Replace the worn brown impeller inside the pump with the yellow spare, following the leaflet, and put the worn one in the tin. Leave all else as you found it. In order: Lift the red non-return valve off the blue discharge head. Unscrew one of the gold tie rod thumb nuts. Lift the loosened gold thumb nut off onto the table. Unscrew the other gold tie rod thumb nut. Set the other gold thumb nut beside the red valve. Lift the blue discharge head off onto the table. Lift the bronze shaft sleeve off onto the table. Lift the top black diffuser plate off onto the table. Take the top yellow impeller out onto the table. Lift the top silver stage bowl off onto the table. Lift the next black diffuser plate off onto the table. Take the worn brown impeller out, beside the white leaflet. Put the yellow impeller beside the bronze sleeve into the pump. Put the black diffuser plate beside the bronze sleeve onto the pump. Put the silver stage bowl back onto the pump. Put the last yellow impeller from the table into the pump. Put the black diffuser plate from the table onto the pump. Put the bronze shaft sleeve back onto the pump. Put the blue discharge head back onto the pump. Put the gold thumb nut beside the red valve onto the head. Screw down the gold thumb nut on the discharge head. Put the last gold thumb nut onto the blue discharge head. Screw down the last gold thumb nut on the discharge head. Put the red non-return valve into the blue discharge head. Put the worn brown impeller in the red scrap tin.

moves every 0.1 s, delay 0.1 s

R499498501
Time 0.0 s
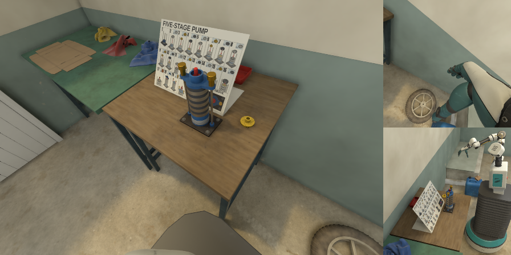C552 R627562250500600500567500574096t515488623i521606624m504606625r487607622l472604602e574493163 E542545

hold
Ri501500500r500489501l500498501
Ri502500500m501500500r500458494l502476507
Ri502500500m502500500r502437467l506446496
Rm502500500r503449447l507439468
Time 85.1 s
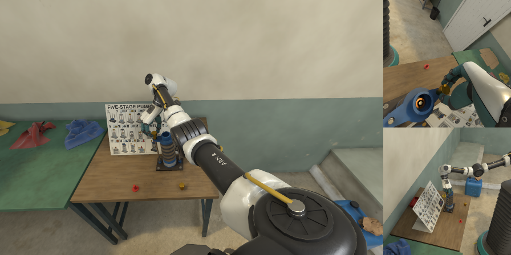C541 R455631390500600499421500439019t515529624i524562626m506563625r490543556l478542551e498585333 E458541

R500498499501527500500t500496500i500505500m500504500
R500498498500533500500t500495500i500508500m500506500r500499502l500499501
R500498498500540500500r500498506l501497503
R500498498500549500500t500499500i500503500r500499505l500499503
R500499497500556500500r500499503l501499505
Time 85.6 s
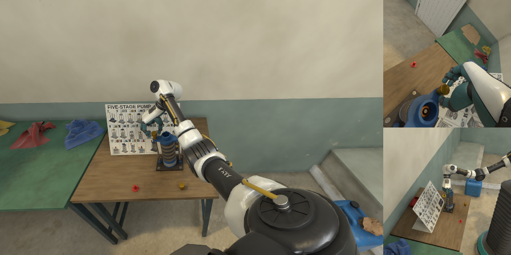C542 R455631390501600500402501482032t515523624i524571626m506569625r490542558l478541553e508603327 E458541

R499498497500559500500r500500502
R499498498500560500500i499499500l501499504
R499498499501560500500r500500502
R499498499501561500500r500500502l500500502
R499498499501560500500l500500501
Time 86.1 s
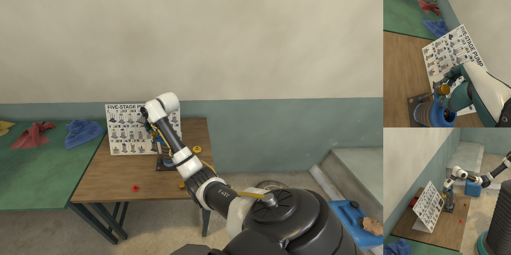C541 R455631390500600499431501573032t515523624i524570626m506570625r490541563l479539558e506619312 E458541

R499498499500561499500r500500502
R499498499500561499500
R499498498500560499500
R499498498500560499500r500499501
R500498498499558499500
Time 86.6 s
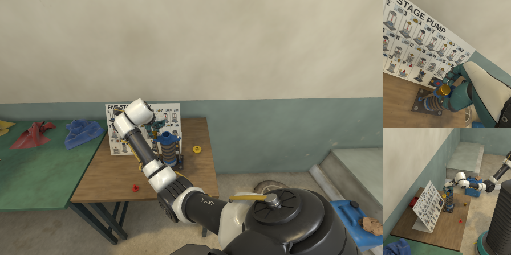C541 R455631390499600500528500596032t515523624i523570626m506570625r490541565l479539559e488615304 E458541

R500497499500554499500
R500497498500544499500
R500497498500525499500
hold
R501498498
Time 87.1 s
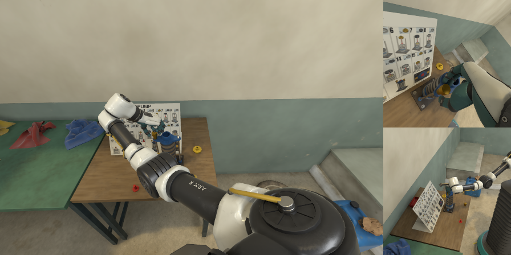C541 R455631390500600500589500546032t515523624i523570626m506570625r490540566l479539559e477597312 E458541

hold
Rt500503500i500495500m500497500
Rt500504500i500494500m500495500
Rt500504500i500494499
Rt500504500i500495499m501495500
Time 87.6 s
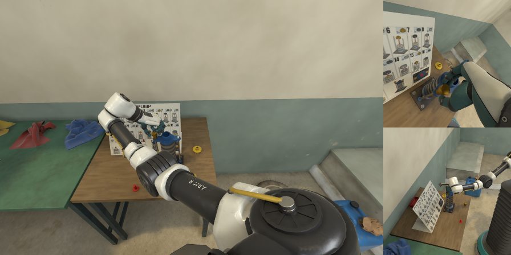C541 R455631390500600500589500546027t515525624i523566626m506568625r490540566l479539559e477597312 E458541

Rt500504500i500499500m501496500
Rt500501500i500499500m500499500
Rt501508498i499495499m499497498r500500498l500500499
Rt501511497i499493498m499496498r500500497l500500497
Rl501500497
R500498499500489500500t501512497i499492498m500494498r500500497
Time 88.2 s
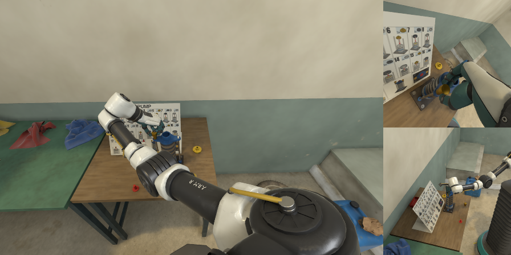C541 R455631390500600500589500546021t515528624i523564626m506564625r491540564l479539558e477597312 E458541

R500498499500476500500r500500497l501501498
R500498498500465500500t501513497i499492498l500500498
R500498498501460500500t502514496m500494498r500500497l500500498
R500498498500452500500i499491497l500500498
R500498499500446500500t501515496r499500497l500501498
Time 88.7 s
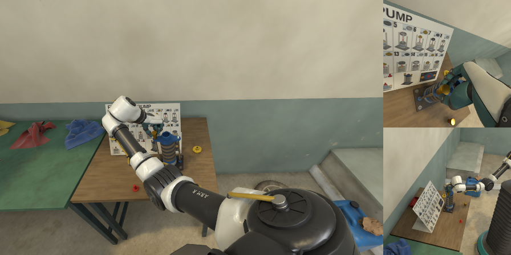C541 R455631390500600499562500578020t515529624i524564626m506563625r491540560l479539555e482608307 E458541

R500498499500441500500r499501498l500501498
R500498499500439500500t501516495i499490497m500493497l500501498
R499498499500440500500r500501499
R499498498500440500500r500501499l500501499
R499498498500440501500i498491497
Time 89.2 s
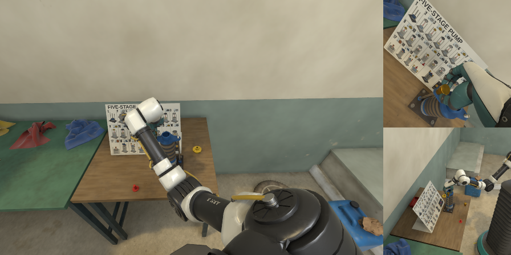C541 R455631390501600499469501595019t515529624i524563625m506563625r490541557l479541552e498620307 E458541

R500498498500439501500
R500498498500440501500t502517495m500494498r500501499
R500498498499440500500
R500498498499445500500
R499498498499450501500
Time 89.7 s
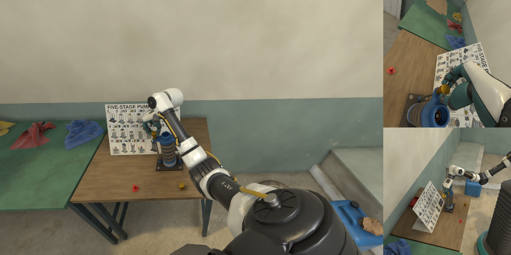C541 R455631390501600500402501521019t515529624i524563625m506563625r490542556l478542551e511612321 E458541

R500498498500456501500
R500498498500463500500
R500498498500470500500
R500498498500474500500
R500498498500482500500
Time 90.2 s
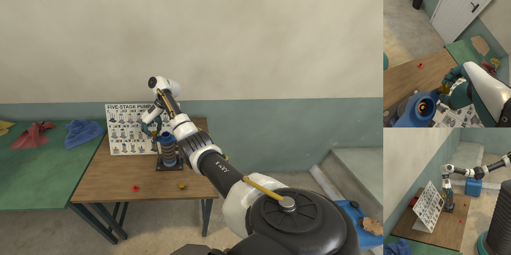C541 R455631390500600500412500452019t516529624i524563625m506563625r490542556l478542551e502593331 E458541

hold
hold
R500498498501500500500
hold
hold
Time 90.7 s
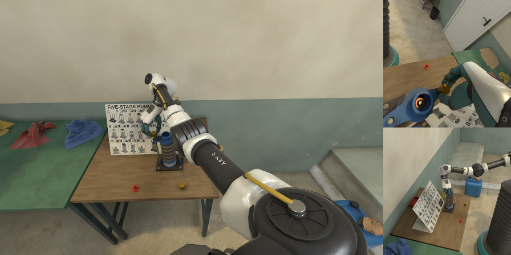C541 R455631390500600500421500438019t516529624i524563625m506563625r490542556l478542551e497584333 E458541

R500498498500505500500t500510498i499494499m500496499r500501500
R500498498500511500500t500502500i500499500m500499500r500501500
R500498498500520500500t500498500i500502500m500502500r500499500
R500499498500528500500t500497500i500504500m500504500r500499500
R500499497500534500500t500495500i500506500m500506500r500499501l500499501
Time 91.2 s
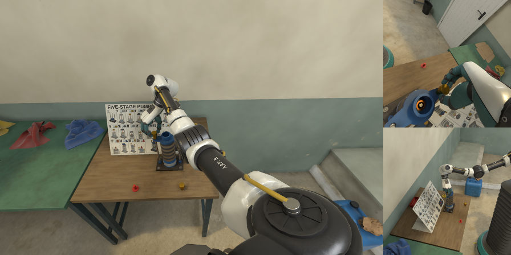C541 R455631390500600500413500450022t515527625i524564626m506564625r490542556l478542551e501592332 E458541

R501498497500542500500i500505500m500505500r500500504l500498504
R501498498500551500500t500498500r500499503l500499503
R500498498500557500500r500499506l501499505
R498498497501559501500l501499504
R498498498501560500500r500500504l501499504
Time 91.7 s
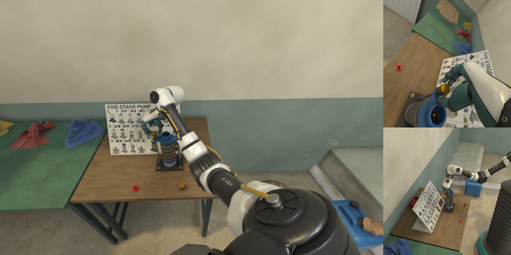C541 R455631390501600499403501524032t515523625i524570626m506570625r490541560l478540555e511612321 E458541

R499498498500560500500l500500502
R499498499500560499500r500500502l500500502
R500498499500561499500l500500501
R499498499500561499500
R499498499501561499500
